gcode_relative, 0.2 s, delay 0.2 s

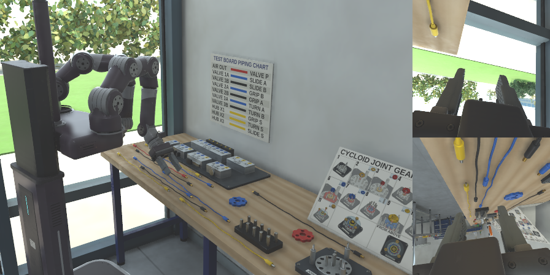R 307 -281 844, -1 -77 -64, 100 -2 1, 50. L 306 219 838, 0 76 -65, -100 1 1, 50. Base. Camera -764 -1472 1517, 69 65 -31, 68 -73 1

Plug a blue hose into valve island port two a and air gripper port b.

T1 G91 G1 X0.2 Y-0.5 Z-0.2
T2 G91 G1 X0.2 Y-0.5 Z0.1
M100 (base) 29.8 -3.9 -4.1
